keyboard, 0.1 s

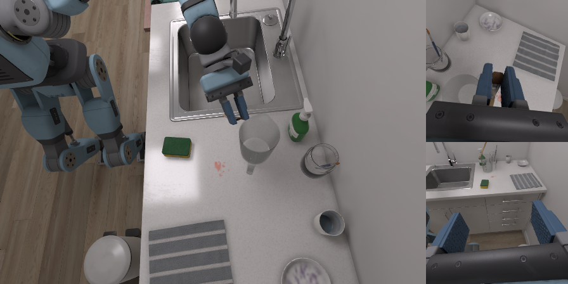R -847 384 202, 98 21 -2, 2 -16 -99, 94. L 18 456 251, 32 55 -77, -93 2 -37, 17. Camera 783, -7 92 39, 100 8 0

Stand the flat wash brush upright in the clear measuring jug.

L> d17 r9 s1 k4 l1 x17
